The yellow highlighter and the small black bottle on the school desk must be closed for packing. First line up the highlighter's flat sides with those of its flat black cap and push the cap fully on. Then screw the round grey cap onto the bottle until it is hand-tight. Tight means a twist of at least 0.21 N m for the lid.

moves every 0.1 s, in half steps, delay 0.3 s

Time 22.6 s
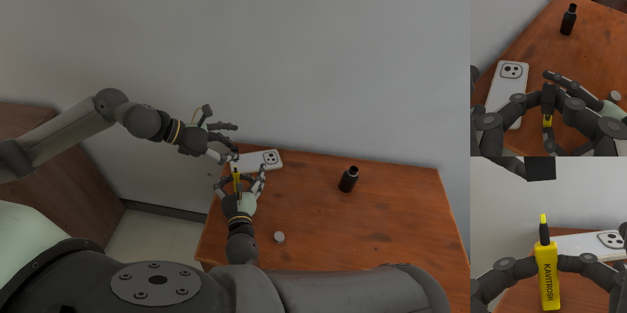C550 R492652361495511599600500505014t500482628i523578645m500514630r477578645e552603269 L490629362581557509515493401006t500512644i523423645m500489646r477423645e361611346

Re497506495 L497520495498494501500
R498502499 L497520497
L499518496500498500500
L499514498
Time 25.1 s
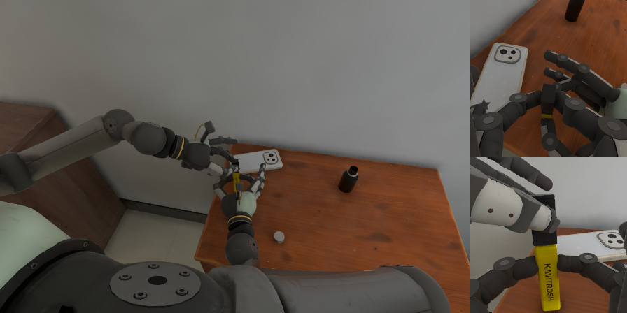C550 R492652362495511599600500505014t500482628i523578645m500514630r477578645e552604268 L490641361580559510519491402006t500512644i523423645m500488646r477423645e359617341

hold
Lt500485493m500526486
Lt500496498m500508497
Lt500501500m500500501
Lm500499500
hold
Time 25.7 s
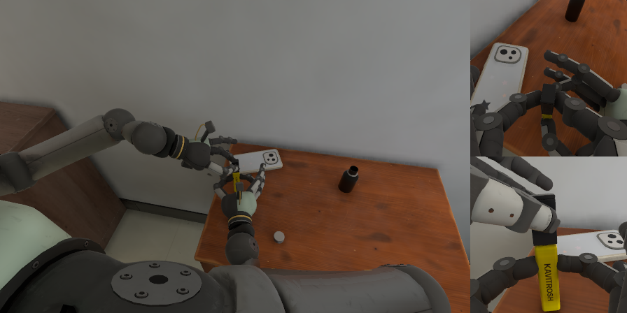C550 R492652362495511599600500505014t500482628i523578645m500514630r477578645e552604268 L489641361580559510519491402007t500513644i523423645m500488646r477423645e359617341

Lt500501500m500500499
Lt500503500m500497500
Lt500504500m500496500
hold
